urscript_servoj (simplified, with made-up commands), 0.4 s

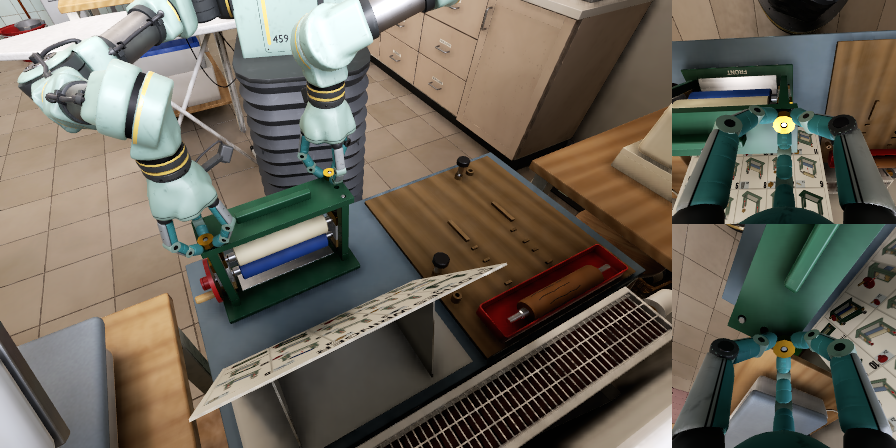R joints 81 31 -69 83 -148 132 161, 568 -196 942, -1 1 -100, 94 35 -1, 19, tips 0 -18 145, 15 9 145, -16 8 145. L joints 111 15 -112 108 -98 81 -161, 433 22 943, 0 0 -100, -72 69 0, 19, tips 0 17 146, 15 -8 146, -16 -8 146. Torso joints 331. Base. Camera 938 -23 1369, -66 7 -75, 13 99 -2
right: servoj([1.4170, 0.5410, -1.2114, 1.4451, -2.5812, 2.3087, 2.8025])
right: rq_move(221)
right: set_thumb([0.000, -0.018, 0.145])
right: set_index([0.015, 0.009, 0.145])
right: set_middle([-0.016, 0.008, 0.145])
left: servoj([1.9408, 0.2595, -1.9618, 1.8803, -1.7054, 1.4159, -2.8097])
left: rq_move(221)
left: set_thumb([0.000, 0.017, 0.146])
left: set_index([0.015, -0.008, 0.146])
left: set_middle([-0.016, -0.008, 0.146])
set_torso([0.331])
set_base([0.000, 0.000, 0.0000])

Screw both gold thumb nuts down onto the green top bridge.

right: servoj([1.4269, 0.5393, -1.2274, 1.4397, -2.5639, 2.2973, 2.7404])
right: rq_move(245)
right: set_thumb([0.000, -0.019, 0.145])
right: set_index([0.014, 0.009, 0.145])
right: set_middle([-0.015, 0.008, 0.145])
left: servoj([1.9404, 0.2597, -1.9598, 1.8765, -1.7044, 1.4243, -2.7495])
left: rq_move(245)
left: set_thumb([0.000, 0.018, 0.146])
left: set_index([0.014, -0.008, 0.146])
left: set_middle([-0.015, -0.008, 0.146])
